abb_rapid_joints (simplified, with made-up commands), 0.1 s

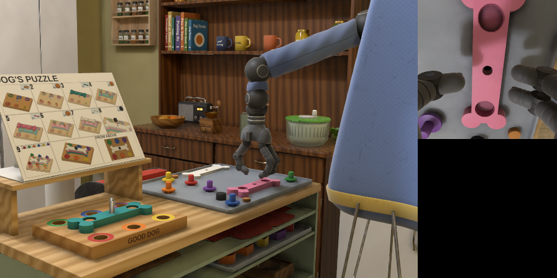R joints 108 57 -125 113 -69 1 -34, 666 -403 939, 0 0 -100, -100 4 0, 52, tips 0 -38 161, 15 36 164, -15 37 164. Torso joints 767. Base. Camera -245 1116 1338, 58 -80 -15, -81 -59 1
MoveAbsJ [108.3,57.0,-124.7,113.4,-68.7,1.1,-34.2], v10, fine, tool0;
g_MoveTo 51.9;
Set_thumb [0.0,-37.8,161.3];
Set_index [15.2,36.5,163.6];
Set_middle [-15.2,36.8,164.0];
Set_torso [767.1];
Set_base [0.0,0.0,0.0];

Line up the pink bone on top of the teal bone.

MoveAbsJ [107.6,57.0,-124.8,113.2,-68.3,0.7,-34.4], v30, fine, tool0;
Set_index [15.2,36.8,163.7];
Set_middle [-15.2,37.1,164.1];
